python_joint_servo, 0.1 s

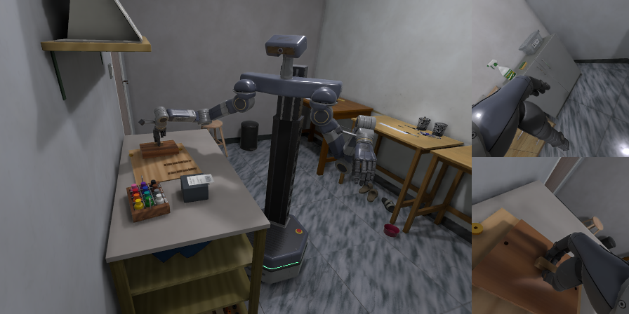R joints 87 65 -68 75 21 -110 96, 299 -663 70, 0 0 -100, -61 -79 0, 11, tips 15 34 123, 23 60 125, 6 60 125, -10 41 57, -21 40 52. L joints 99 37 -42 129 56 -99 -5, 341 418 172, 20 4 -98, -96 -17 -20, 96, tips 15 12 123, 21 -106 124, 4 -106 125, -13 -107 122, -28 -104 102. Torso joints 519. Base. Camera 1359 373 680, -81 -39 -44, -45 89 3
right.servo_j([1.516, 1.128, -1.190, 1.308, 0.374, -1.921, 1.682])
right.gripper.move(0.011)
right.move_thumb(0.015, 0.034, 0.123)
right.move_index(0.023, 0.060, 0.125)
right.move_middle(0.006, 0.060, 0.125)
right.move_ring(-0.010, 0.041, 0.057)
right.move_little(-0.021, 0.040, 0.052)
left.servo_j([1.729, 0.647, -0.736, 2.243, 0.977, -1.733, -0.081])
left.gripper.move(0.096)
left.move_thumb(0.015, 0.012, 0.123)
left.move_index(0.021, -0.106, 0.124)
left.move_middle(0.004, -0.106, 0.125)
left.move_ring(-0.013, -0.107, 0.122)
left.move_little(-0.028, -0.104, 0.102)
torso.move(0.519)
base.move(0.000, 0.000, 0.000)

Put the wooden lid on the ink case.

right.servo_j([1.492, 1.168, -1.172, 1.332, 0.401, -1.962, 1.662])
right.gripper.move(0.000)
right.move_thumb(0.017, 0.054, 0.116)
right.move_index(0.021, 0.049, 0.121)
right.move_middle(0.005, 0.050, 0.120)
right.move_ring(-0.011, 0.042, 0.056)
right.move_little(-0.021, 0.041, 0.052)
left.servo_j([1.728, 0.648, -0.735, 2.242, 0.977, -1.733, -0.081])
